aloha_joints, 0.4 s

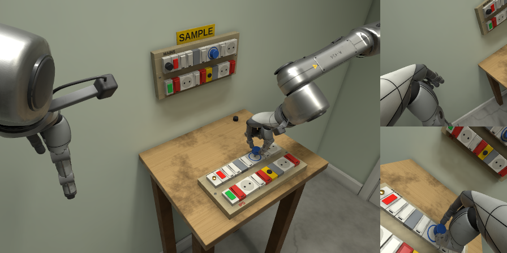R joints 87 60 -86 126 -126 73 -89, 524 -133 77, 0 0 -100, 100 4 0, 11, tips 15 31 134, 17 68 135, 7 48 67, -11 46 61. L joints 45 90 -9 114 -94 89 -143, 502 364 315, 0 0 -100, -100 0 0, 104, tips 9 10 133, 25 -112 135, 6 -113 135, -11 -113 131. Torso joints 634. Base. Camera 140 355 605, 67 -43 -60, -56 -83 -2
[0.786, 1.569, -0.151, 1.989, -1.642, 1.561, -2.502, 1.00, 0.009, 0.010, 0.133, 0.025, -0.112, 0.135, 0.006, -0.113, 0.135, -0.011, -0.113, 0.131, 1.518, 1.054, -1.493, 2.198, -2.207, 1.274, -1.561, 0.11, 0.015, 0.031, 0.134, 0.017, 0.068, 0.135, 0.007, 0.048, 0.067, -0.011, 0.046, 0.061, 0.634, 0.000, 0.000, 0.000]

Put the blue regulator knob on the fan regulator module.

[0.785, 1.570, -0.151, 1.989, -1.642, 1.561, -2.502, 1.00, 0.009, 0.010, 0.133, 0.025, -0.112, 0.135, 0.006, -0.113, 0.135, -0.011, -0.113, 0.131, 1.494, 1.030, -1.507, 2.196, -2.255, 1.285, -1.539, 0.00, 0.016, 0.041, 0.132, 0.018, 0.059, 0.132, 0.007, 0.048, 0.067, -0.011, 0.045, 0.061, 0.634, 0.000, 0.000, 0.000]
